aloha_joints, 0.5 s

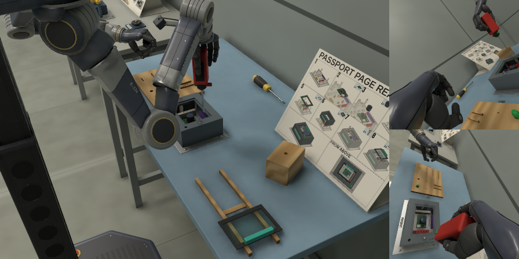R joints 32 34 -44 111 49 -99 -21, 432 -88 276, 0 -1 -100, 52 85 -1, 36, tips 16 20 124, 21 71 126, 4 71 126, -12 66 122, -28 65 109. L joints 107 49 -109 78 -38 57 70, 422 312 152, 47 -47 -74, -53 52 -67, 7, tips 18 -31 106, 18 -63 108, 6 -43 74, -10 -41 66, -21 -39 60. Torso joints 754. Base. Camera -27 -1079 845, 32 74 -59, 90 -43 -6
[1.862, 0.855, -1.899, 1.353, -0.670, 1.001, 1.230, 0.07, 0.018, -0.031, 0.106, 0.018, -0.063, 0.108, 0.006, -0.043, 0.074, -0.010, -0.041, 0.066, -0.021, -0.039, 0.060, 0.555, 0.600, -0.765, 1.942, 0.852, -1.730, -0.370, 0.37, 0.016, 0.020, 0.124, 0.021, 0.071, 0.126, 0.004, 0.071, 0.126, -0.012, 0.066, 0.122, -0.028, 0.065, 0.109, 0.754, 0.000, 0.000, 0.000]

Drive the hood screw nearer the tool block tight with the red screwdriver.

[1.862, 0.855, -1.898, 1.352, -0.669, 1.001, 1.230, 0.07, 0.018, -0.032, 0.106, 0.018, -0.063, 0.108, 0.006, -0.044, 0.074, -0.010, -0.041, 0.065, -0.021, -0.039, 0.060, 0.553, 0.529, -0.810, 1.940, 0.800, -1.684, -0.408, 0.22, 0.017, 0.059, 0.109, 0.020, 0.047, 0.118, 0.005, 0.057, 0.121, -0.012, 0.061, 0.120, -0.028, 0.065, 0.109, 0.754, 0.000, 0.000, 0.000]
